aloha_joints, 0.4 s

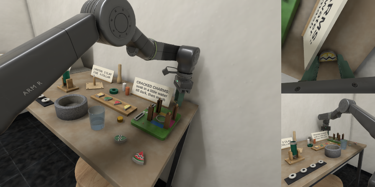R joints 9 70 26 0 84 46, 781 -180 816, 0 0 -100, 82 57 0, 39. Torso joints 350. Base. Camera 192 -328 1114, 77 48 -43, 56 -82 9
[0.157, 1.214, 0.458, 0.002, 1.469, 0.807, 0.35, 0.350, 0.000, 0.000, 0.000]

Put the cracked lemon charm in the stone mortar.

[0.156, 1.166, 0.387, 0.002, 1.587, 0.808, 0.14, 0.350, 0.000, 0.000, 0.000]
